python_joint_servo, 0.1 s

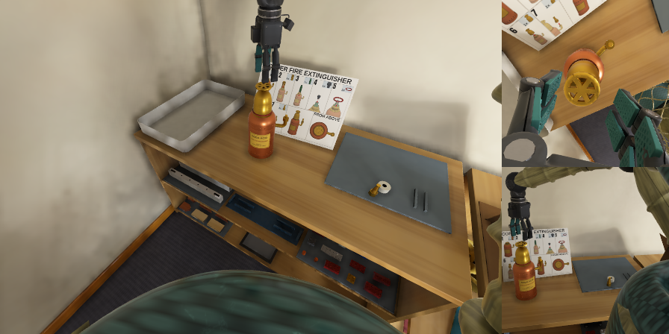R joints 137 -3 36 74 -23 -69 103, 818 104 353, 1 0 -100, -90 -43 -1, 68. Torso joints 570. Camera 127 16 657, 66 13 -74, 20 -98 0
arm.servo_j([2.393, -0.053, 0.632, 1.286, -0.407, -1.212, 1.792])
arm.gripper.move(0.068)
torso.move(0.570)

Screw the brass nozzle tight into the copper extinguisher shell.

arm.servo_j([2.402, -0.011, 0.664, 1.306, -0.443, -1.241, 1.684])
